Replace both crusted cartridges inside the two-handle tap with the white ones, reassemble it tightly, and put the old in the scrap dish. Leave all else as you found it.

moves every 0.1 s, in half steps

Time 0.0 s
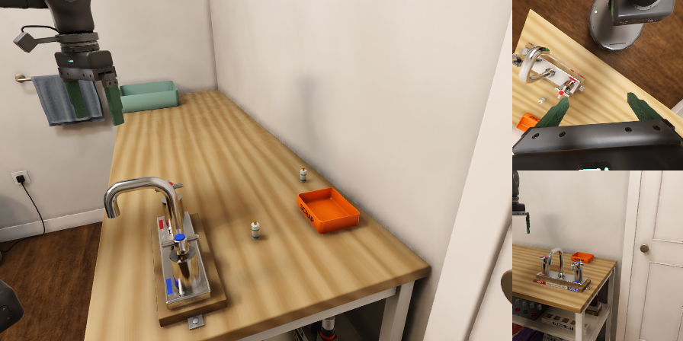C527 R417548405500600500414500551110e334471369

R500500500500500500460
R507508496500508500460
R522518492500520500460
R539532488500542500500
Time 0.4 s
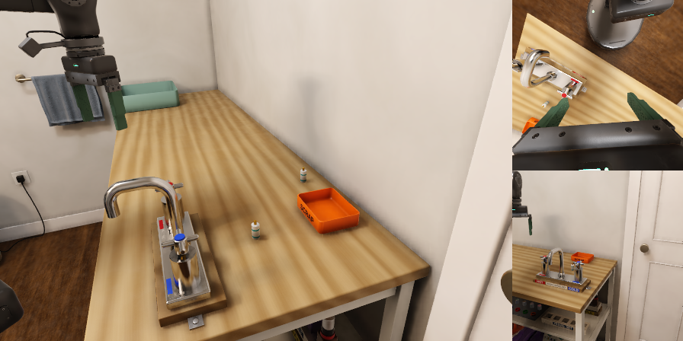C527 R420550404500600500420500561106e336471370

R556544483500564500500
R560548482500578500460
R557546481500584500476
R554544481499586498500
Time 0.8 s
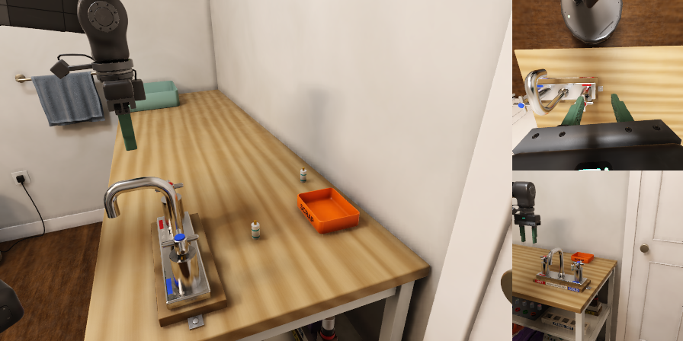C527 R433561400499600500468500595050e348473375

R554544481499588498500
R556548483500586497500
R556552483502582499500
R547548485500566500500
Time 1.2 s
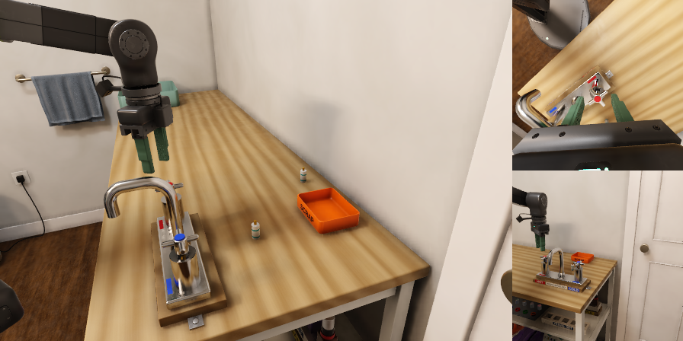C527 R446572396499600500530500595050e361477378

R532540489499544498500
R516524494499522498500
R503510497502508499500
hold
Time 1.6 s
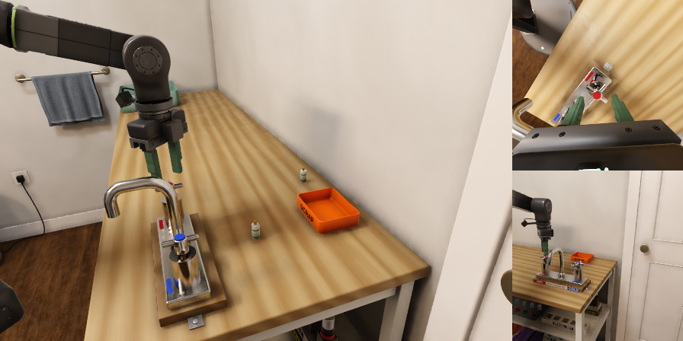C527 R449577395500600500544500590050e367479380

hold
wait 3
R496496501
hold
hold
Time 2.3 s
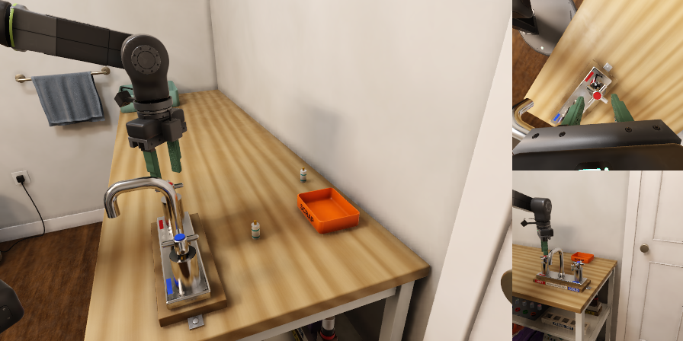C527 R449576396500600500544500590050e366479380

R497502500
R496518498
R494536499500498500500
R497542500
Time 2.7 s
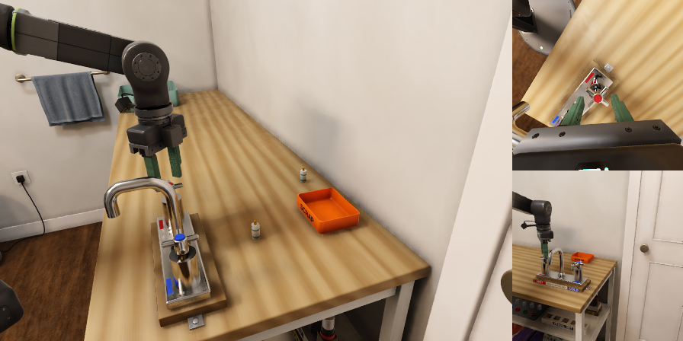C527 R449581395500600500544500590050e367480380

R497538500
R497522500
hold
R497498500499500498500
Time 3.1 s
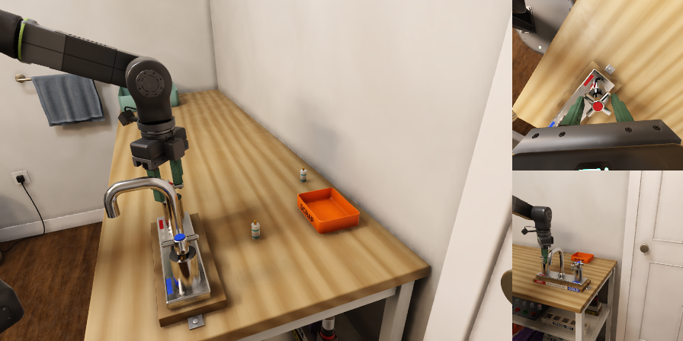C527 R449586395500600500543500590050e370481381

R497498500499500498460
R497498500500500500460
R498498501500500500460
R498498501500500500461
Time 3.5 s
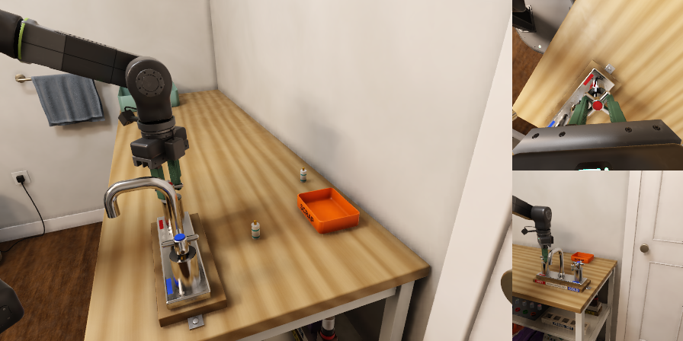C527 R449586395500600500543500590033e370481381

hold
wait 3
R494488499
R494476499
R496458501
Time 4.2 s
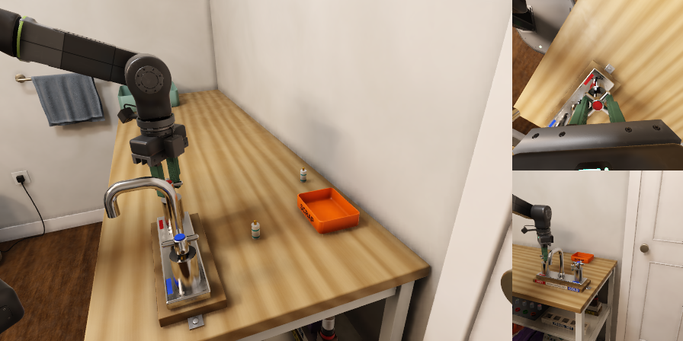C527 R449584395500600500543500590032e368480381

R497452503500502500500
R498456510500508500500
R498470517500512500500
R499496530500516500500
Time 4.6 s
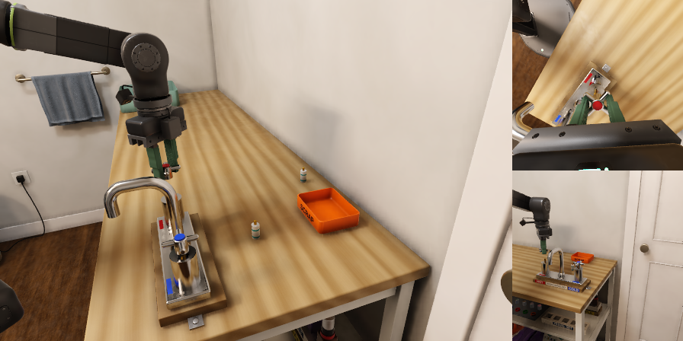C527 R449575398500600500548500588032e366479380

R499520540500522500500
R501546551500534500500
R500562560500546500500
R498572564502554499500
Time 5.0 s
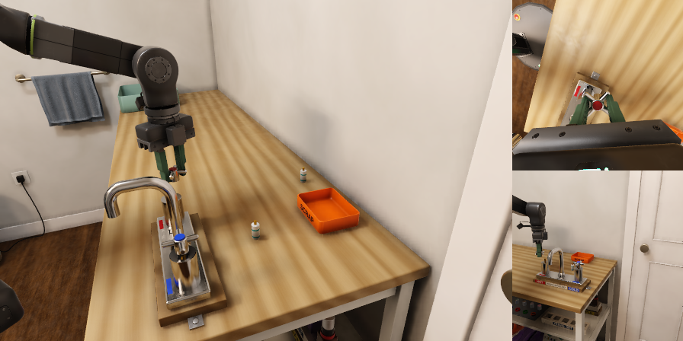C527 R449584408500600499568501573032e370482386

R498576564502556499500
R498578564502556499500
R500576562502552499500
R499568552500542500500
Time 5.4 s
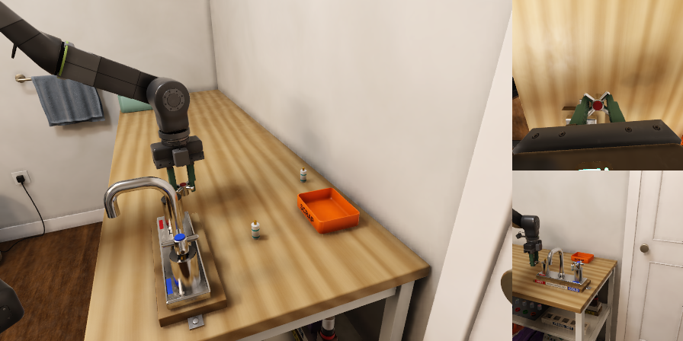C527 R449602422500600500592500539032e378489397

R498558538500530500500
R498540520502516499500
R498522507502506499500
R497508500
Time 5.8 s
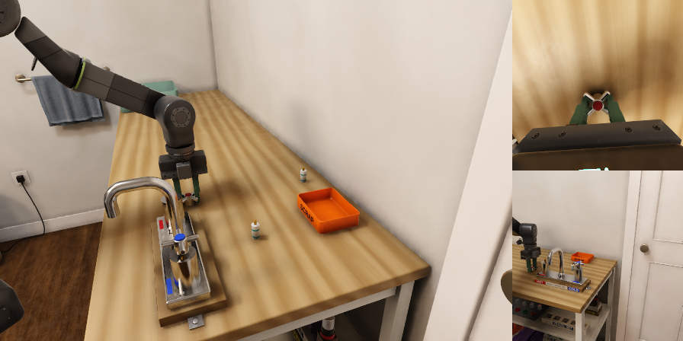C527 R449611428500600500597500526032e382494402

R497502500
hold
hold
R499498498500500500518
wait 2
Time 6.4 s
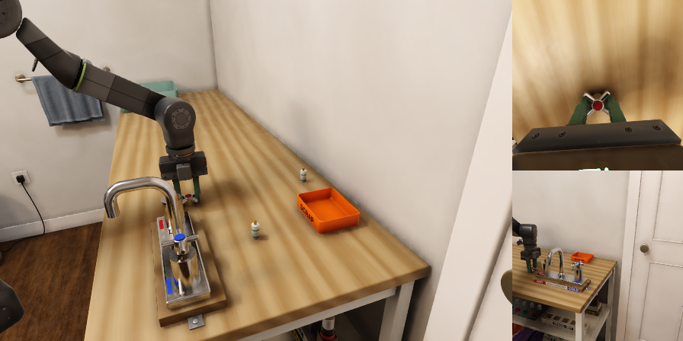C527 R449612428500600500597500525044e382494402

hold
hold
hold
R497478500
R497458500500502500506
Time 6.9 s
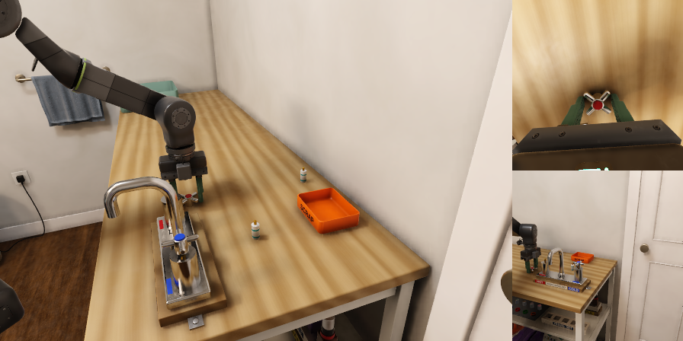C527 R449610428500600500597500525050e382494401

R496448493500504500500
R498448481500508500500
R498438463500520500500
R497430443500530500500
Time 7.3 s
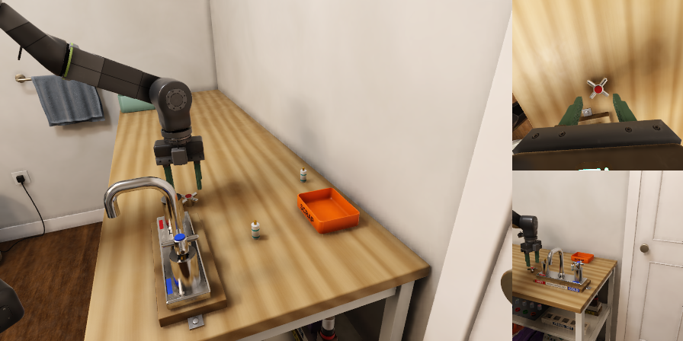C527 R449598424500600500598500517056e377489396

R495428429500540500500
R496430426500546500500
R497436430500542500500
R496446436500536500500
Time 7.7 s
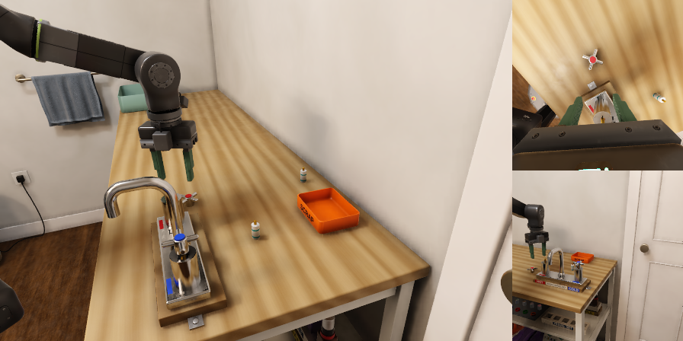C527 R449584408500600501599500486056e370482386

R497462446499530498500
R496482454497522500500
R496504464498516501500
R498522473500514500500
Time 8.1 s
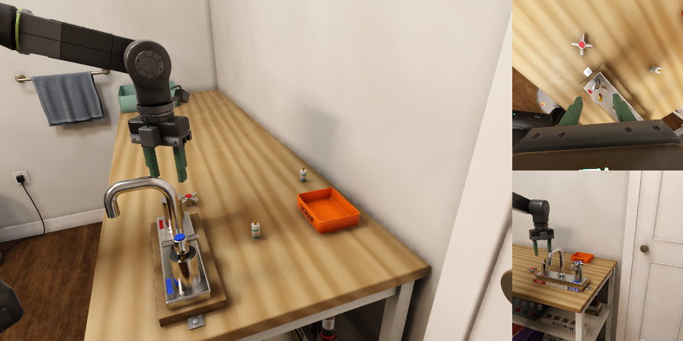C527 R449579398500600500595500468056e367480381

R499542483500512500500
R496556493500510500500
R497554497500506500500
R499538498499502498482
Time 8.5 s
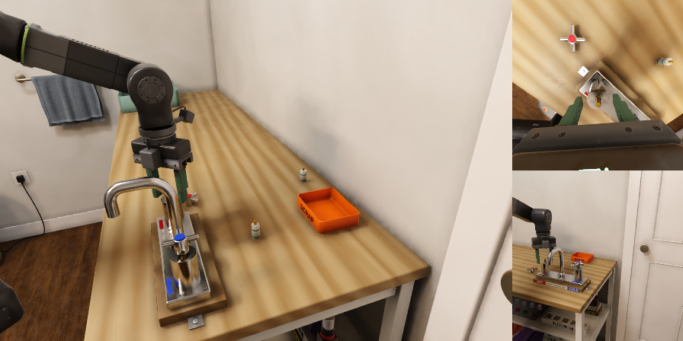C527 R449590395500600500592500461056e371482382

R497520500
hold
hold
hold
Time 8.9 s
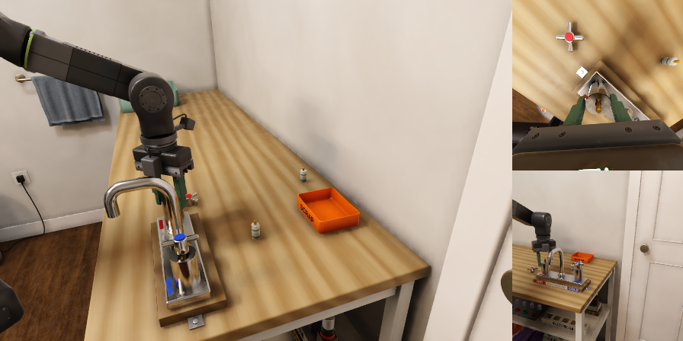C527 R449593395500600499592500461043e373483382

hold
hold
hold
R498476501
R498452501
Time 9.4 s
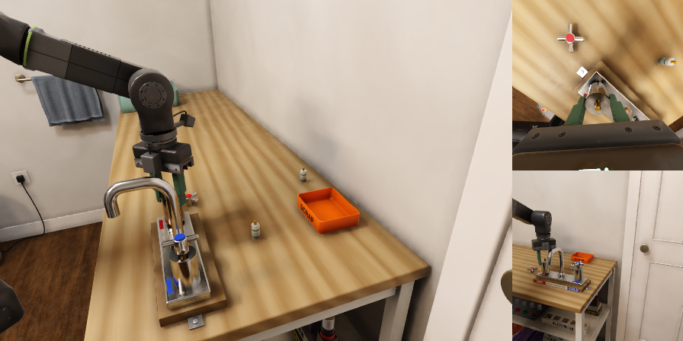C527 R449590396500600499592500461043e372482382

R497424500
R497408500
R497410500
R501426502
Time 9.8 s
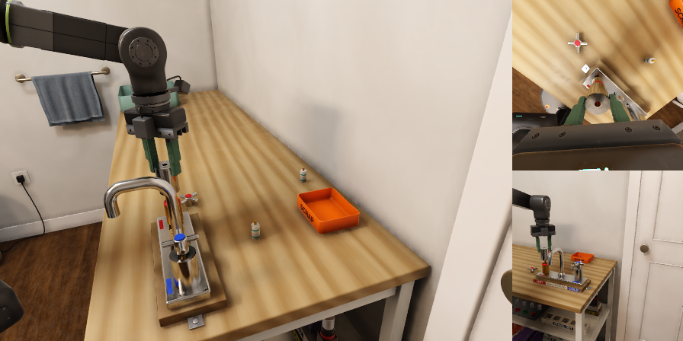C527 R449572396500600500592499461043e365479379

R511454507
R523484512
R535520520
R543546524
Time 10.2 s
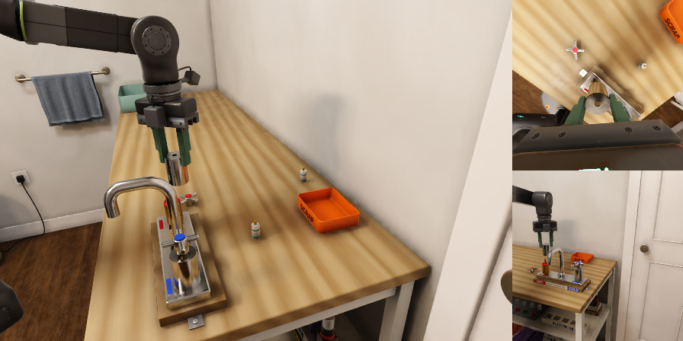C527 R455571399500600499592500461043e368480381

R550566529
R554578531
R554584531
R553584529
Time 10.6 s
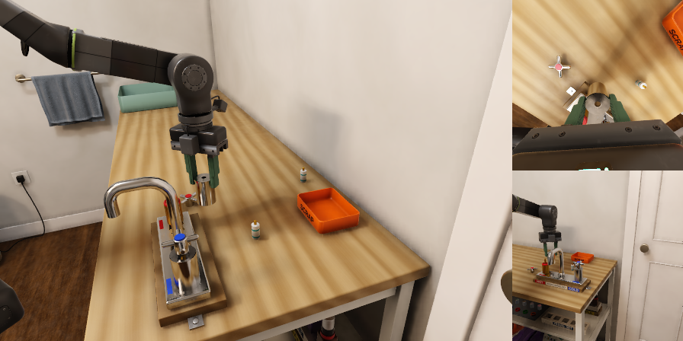C527 R467589406500600499592500461043e383490388

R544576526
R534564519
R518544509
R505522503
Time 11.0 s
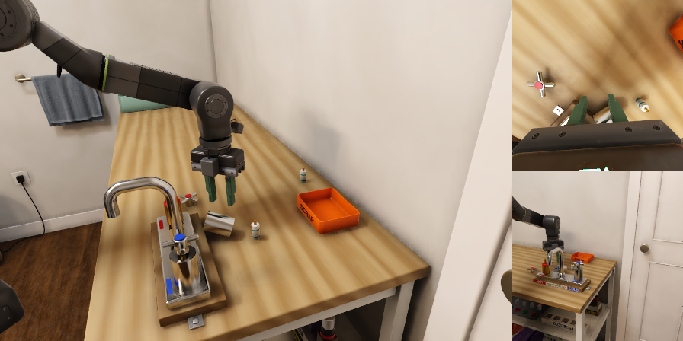C527 R474601409500600499592500461038e393499393

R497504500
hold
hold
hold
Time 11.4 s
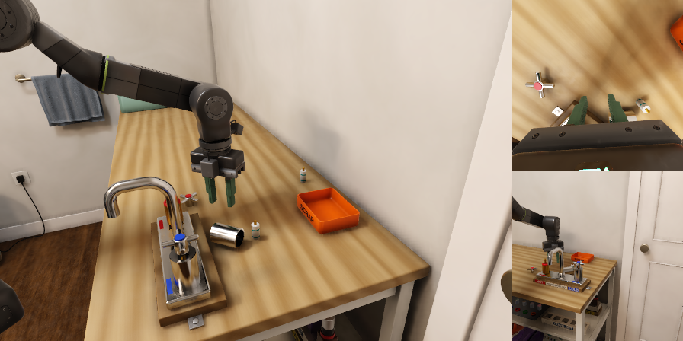C527 R473602409500600499592500461038e393499393

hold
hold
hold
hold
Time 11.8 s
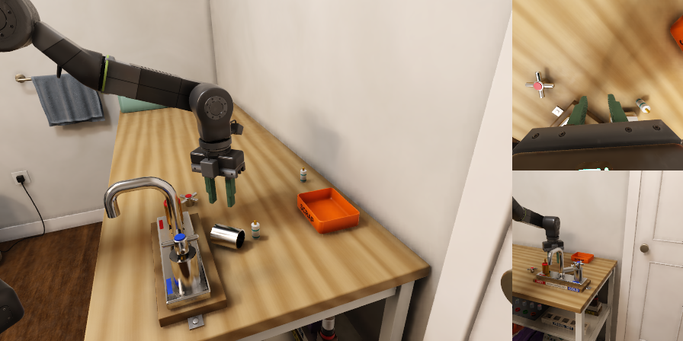C527 R473602409500600499592500461038e393499393

R500496490504464499519
R503492482509428498500
R503490479510414500500
R502492480510412500500
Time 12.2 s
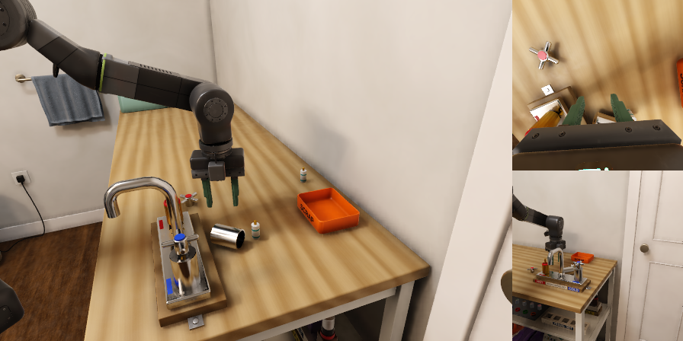C527 R474600406499600505599500512057e394498390

R503494482510410502500
R502492483509410505500
R500494484509410505500
R499494486508410506500
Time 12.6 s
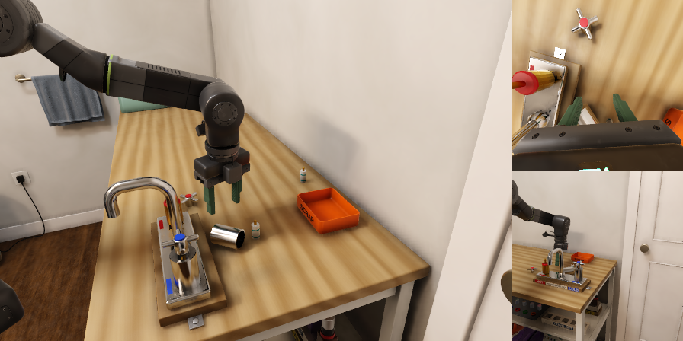C527 R475600402490599509570500572057e397500387

R501494486506410508500
R501494486505410509500
R500494484503410510500
R499494486502412512500
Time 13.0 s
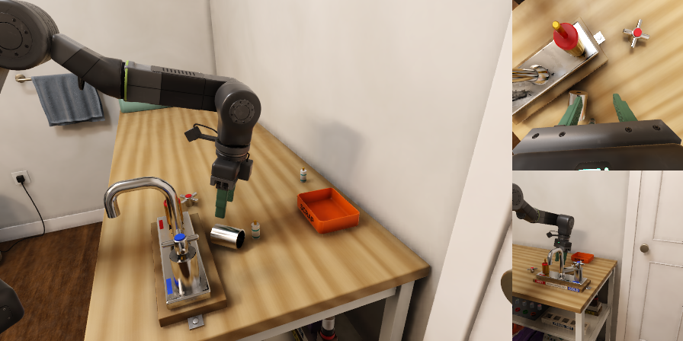C527 R476598399479598502510500600057e402505388

R500494487499412511500
R501496486498410510500
R500494484496410508500
R500494484495410509500
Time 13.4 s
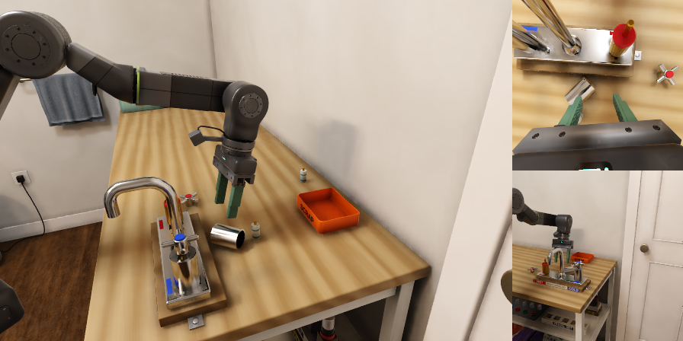C527 R477598396476596484445500584057e405510391

R501494486492410509500
R503496485491412508500
R503494485491412505500
R502494483490410503500
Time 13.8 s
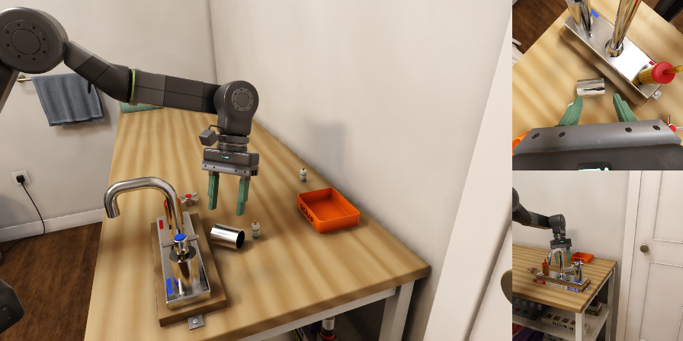C527 R478597393488593465405500531057e402508395

R503494485490410500500
R503494485489410499500
R504494483487412497500
R504496483489412496500
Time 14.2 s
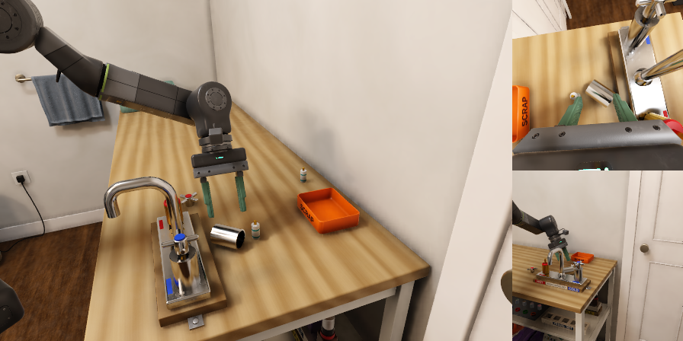C527 R479596389516589458407500464057e393500395

R504496483491410495500
R503498482492412494500
R504502483494416492500
R504506486495424491500
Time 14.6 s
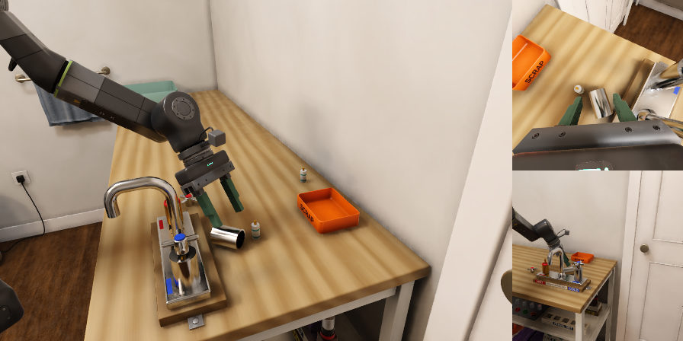C527 R480597386544586473447500415057e385491388

R501504492498452494500
hold
hold
hold
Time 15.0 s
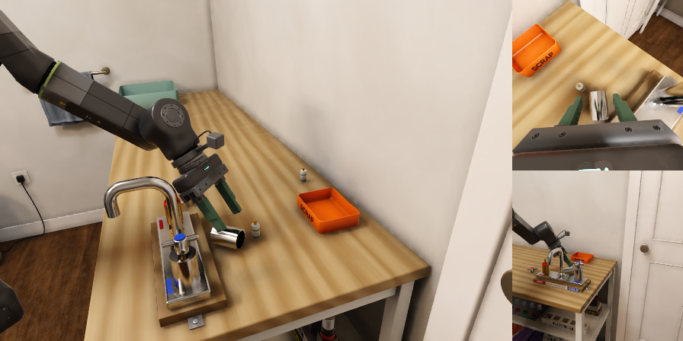C527 R481597385548585479460500408057e383489385

R500516500
R500534500
R500542500
R497540500
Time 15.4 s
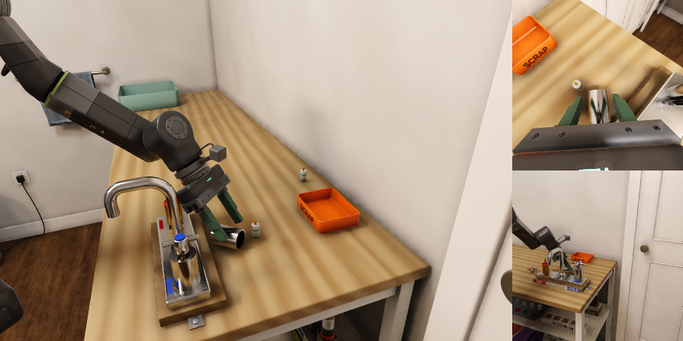C527 R481605385548585479460500409057e387492386

R497532500
R497524500
R497512500
hold
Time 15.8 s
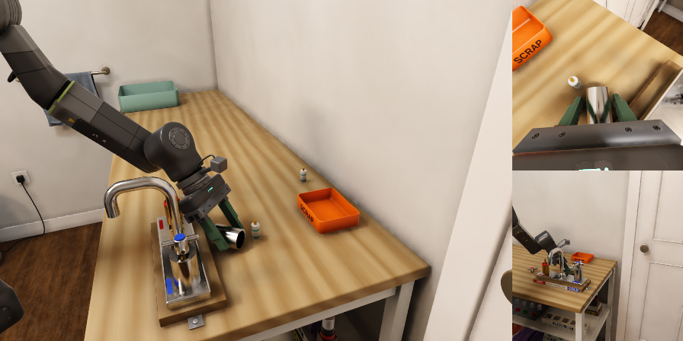C527 R481609385548585479460500409057e390494387

hold
R497498500500500500460
R497498500500500500460
R497498500500500500460
R499498498500500500460
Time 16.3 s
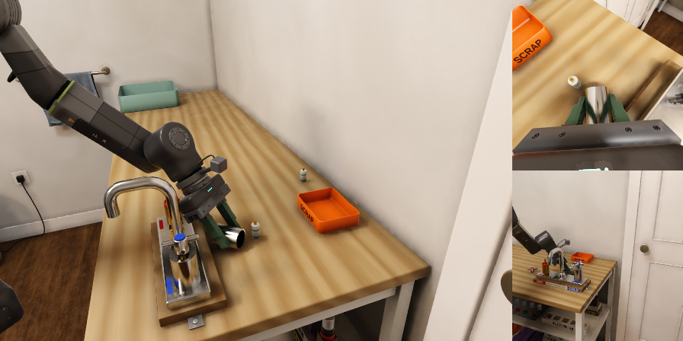C527 R481609385548585479460500409042e390494387

R499496498500500500490
R497496500500500497490
R497498500500500497490
R497498500500500500500
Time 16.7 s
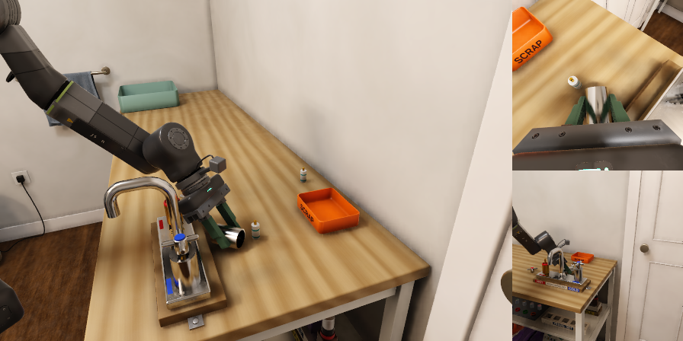C527 R481609385549585479460500409042e390494386

hold
hold
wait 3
R499478498501500502500
R497458497504502507500
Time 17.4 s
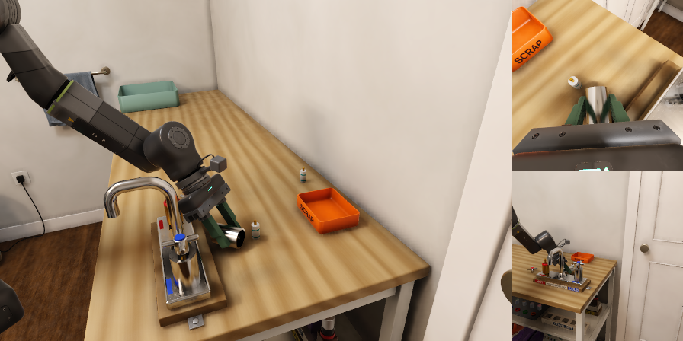C527 R481608385548585479460500409042e389493386

R496446498508508519500
R495444504516514531500
R496446511521514537500
R494450518523514541500
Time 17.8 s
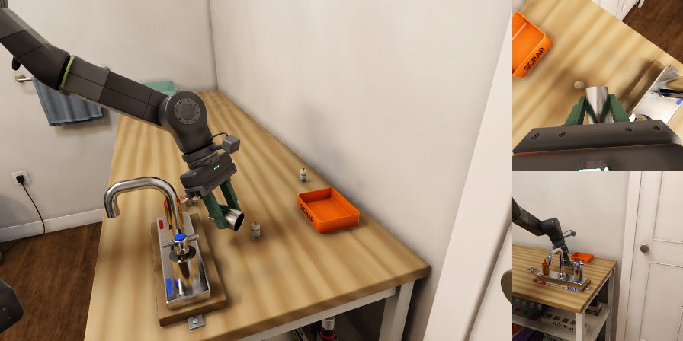C527 R481596386529595485452501412042e387491385

R492460528524514542500
R491474536527516542500
R490490545533518546500
R491506555539522553500
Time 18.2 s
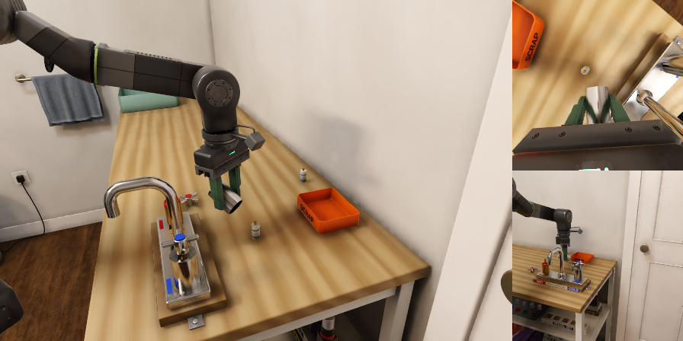C527 R479591394496600504442501419042e395498384

R490518560546524558500
R488528564554526559500
R488534567557526557500
R489540569557526554500
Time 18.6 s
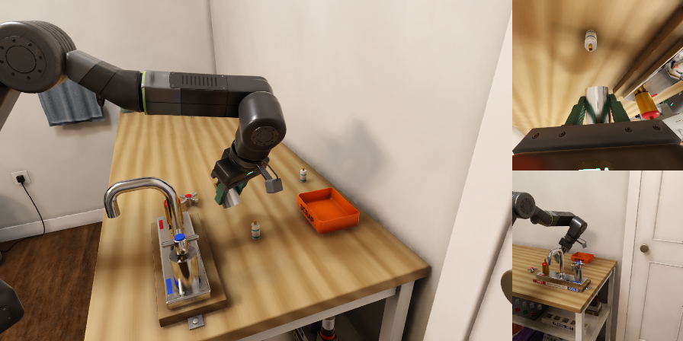C527 R477596408460581543428501431042e412515380

R491540562553522545500
R493536542538516531500
R494526524521510516500
R495512509508506506500
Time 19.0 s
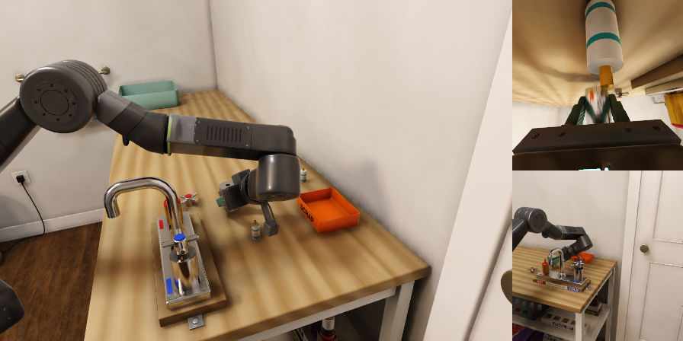C527 R476604418450554568420501440042e421528377

R497502503
hold
hold
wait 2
R499500498
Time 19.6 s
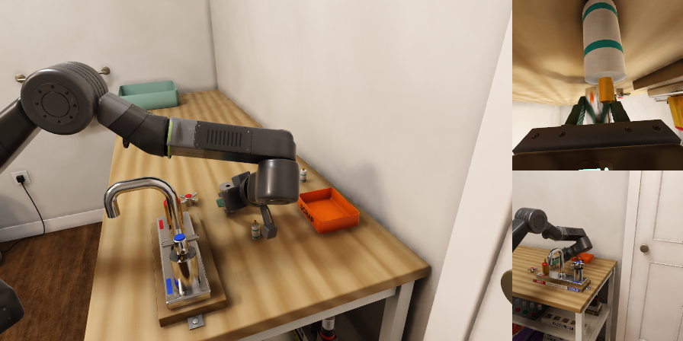C527 R476604418451553569419501441042e421529377

hold
hold
hold
R496506498
R496516498501498502500
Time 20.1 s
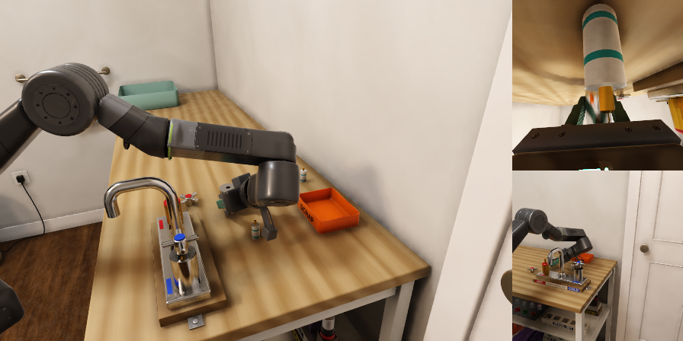C527 R476606418450553568419501441042e421529377

R496516498
R497510500
hold
R497500500
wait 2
R497500500500500500516
hold
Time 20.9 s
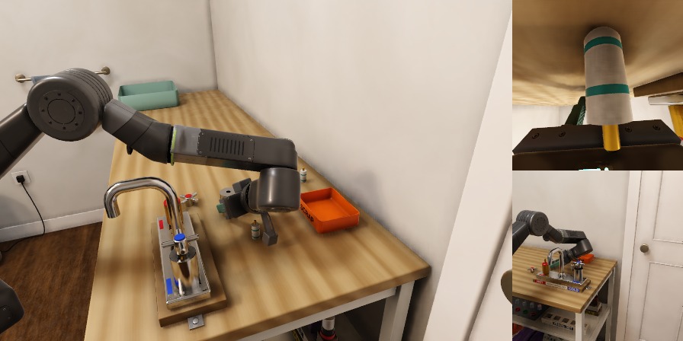C527 R476608418449553568420500440042e423532377

hold
hold
hold
hold
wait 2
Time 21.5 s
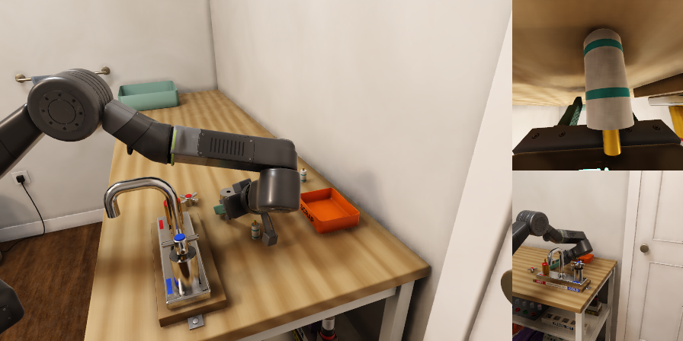C527 R476608418449553568420500440058e423532377

hold
hold
R497496500
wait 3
R499474498499500498500
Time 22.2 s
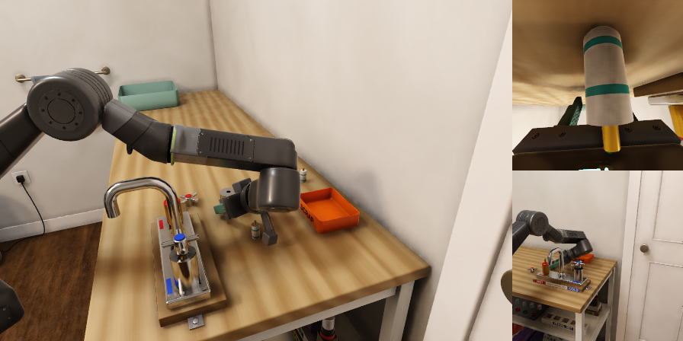C527 R476608418449553568420500440058e423531377

R499448498493502495500
R497428500483508488500
R497420500473514483500
R495420497461526478500
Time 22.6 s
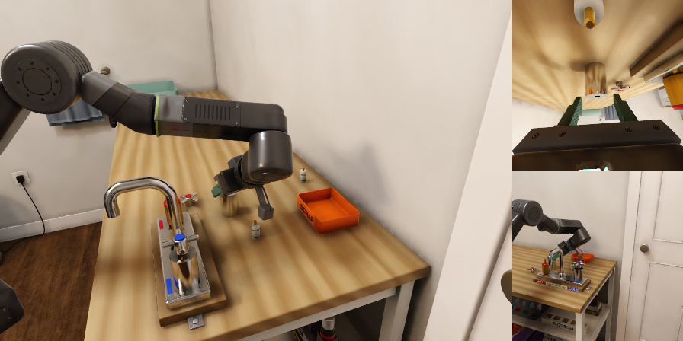C527 R476594418458564564416500445058e415518378

R491430492451542475489
R483440486445556478500
R472452476442568483500
R461462465442578493500
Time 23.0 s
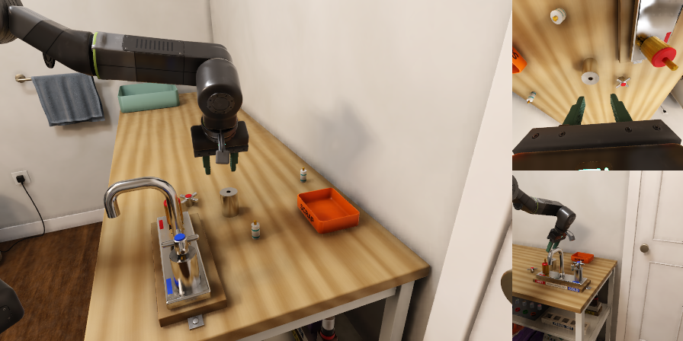C527 R473582415492590543401499483047e391494381

R450470458447588502500
R442480452455596509500
R438488450462600513500
R439496452474602516500
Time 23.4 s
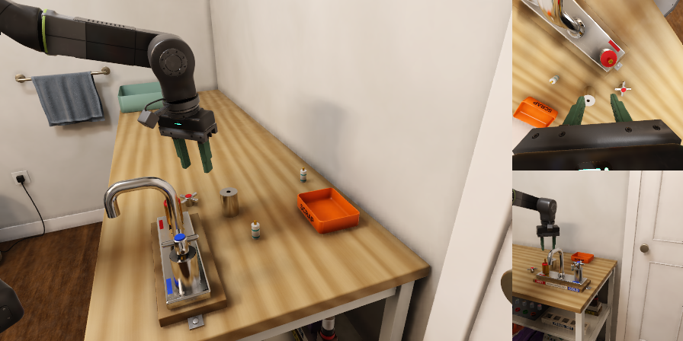C527 R461577405505599509414500551047e374483383

R443504456484604516500
R451512463493606511500
R461520472497606505500
R473532480498604501500
